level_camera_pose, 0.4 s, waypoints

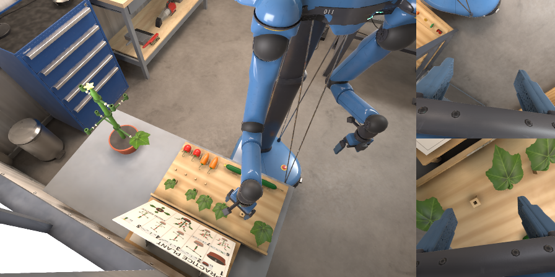R 107 1001 226, -12 99 -3, -71 -6 70, 94. L 643 994 493, 0 100 0, 100 0 10, 94. Base. Camera 1158, -2 87 49, 100 2 0
R527750306488599497429494570094 L661748373500600500600500510094 B500500500

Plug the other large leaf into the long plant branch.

R556765289502600503410500545094
